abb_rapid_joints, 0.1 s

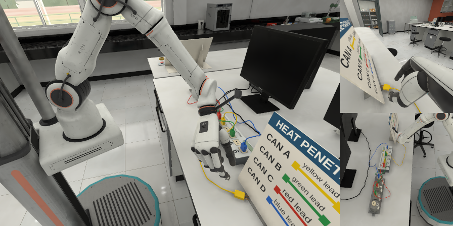R joints 31 31 112 134 -66 20, 434 -453 93, 24 -50 -83, -90 -43 0, 24, tips 22 35 177, 22 99 178, 9 61 105, -14 57 94, -30 56 84. Torso joints 533. Camera 75 -687 590, 42 71 -56, 85 -53 -4
MoveAbsJ [30.7,31.2,112.2,134.5,-66.0,20.3], vmax, fine, tool0;
g_MoveTo 24.2;
Set_thumb [21.6,34.5,176.9];
Set_index [21.6,98.6,178.1];
Set_middle [9.2,61.4,105.5];
Set_ring [-14.1,57.2,93.8];
Set_little [-29.9,55.6,84.5];
Set_torso [533.2];

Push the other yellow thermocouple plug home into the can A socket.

MoveAbsJ [32.4,32.3,111.9,131.7,-63.2,18.3], vmax, fine, tool0;
g_MoveTo 24.4;
Set_thumb [21.6,34.3,176.9];
Set_index [21.3,98.6,178.0];
Set_middle [8.3,61.3,105.1];
Set_ring [-14.1,57.3,93.5];
Set_little [-29.5,55.5,84.4];
